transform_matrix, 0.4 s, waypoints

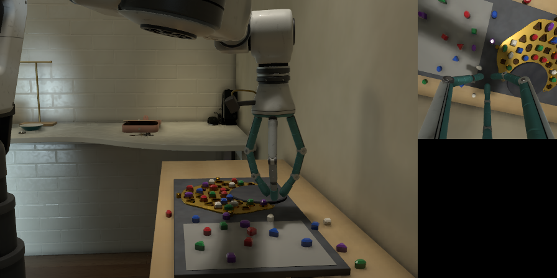R 543 59 60, 4 1 -100, 13 99 1, 20, tips 0 -17 200, 14 8 199, -14 8 200. Base. Camera 468 -741 301, -6 98 -17, 100 6 0
matrix: -0.991 0.129 0.039 0.543 0.129 0.992 0.007 0.059 -0.038 0.012 -0.999 0.060; gripper: 0.020; thumb: 0.000 -0.017 0.200; index: 0.014 0.008 0.199; middle: -0.014 0.008 0.200
base: 0.000 0.000 0.000

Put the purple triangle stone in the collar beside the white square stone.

matrix: -0.950 0.291 0.116 0.627 0.295 0.955 0.016 -0.050 -0.107 0.049 -0.993 0.043; gripper: 0.021; middle: -0.015 0.008 0.200
